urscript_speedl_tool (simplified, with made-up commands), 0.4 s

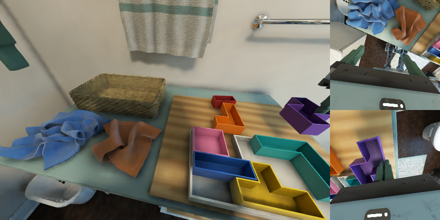R 483 214 257, 1 100 1, 99 -1 -12, 2. L -264 41 157, 0 100 0, 100 0 0, 110. Base. Camera 327, 0 63 78, 100 0 0

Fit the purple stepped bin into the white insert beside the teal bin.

right: speedl(in_tool([-0.075, -0.067, -0.001, 0.01, 0.00, -0.69]), a=5)
right: rq_move(255)
left: speedl(in_tool([0.000, 0.000, 0.000, 0.00, 0.00, 0.00]), a=5)
left: rq_move(0)
set_base([0.000, 0.000, 0.000])
